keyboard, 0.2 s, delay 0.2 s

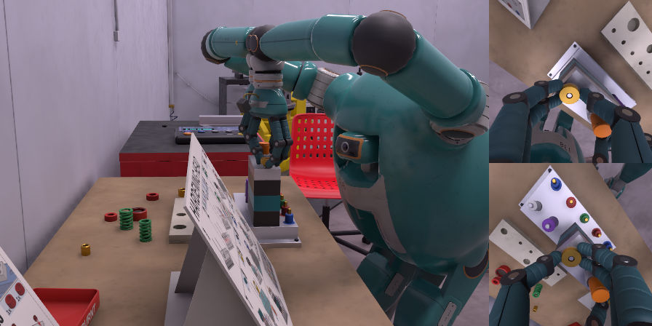R 41 227 1148, 1 100 0, 82 0 -57, 20, tips 0 -20 145, 12 17 146, -12 18 146. L 50 229 1037, 1 100 0, -69 0 72, 20, tips 0 20 145, 12 -18 146, -12 -18 146. Base. Camera 414, 0 22 97, 100 -1 0

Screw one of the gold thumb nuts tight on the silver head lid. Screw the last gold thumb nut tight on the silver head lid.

R> s1 q22 z5 L> q22 z5
